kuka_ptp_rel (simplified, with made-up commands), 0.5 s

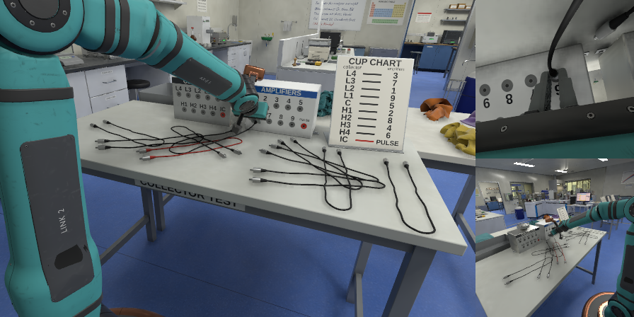R joints 16 0 116 47 15 -54, 780 -160 54, 81 -3 -59, 4 100 0, 12. Camera -182 -386 364, 86 26 -43, 30 -95 3

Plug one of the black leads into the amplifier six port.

PTP_REL {A1 -0.17, A2 0.87, A3 -0.84, A4 1.16, A5 -0.36, A6 -0.95}
GRIP(0.0)
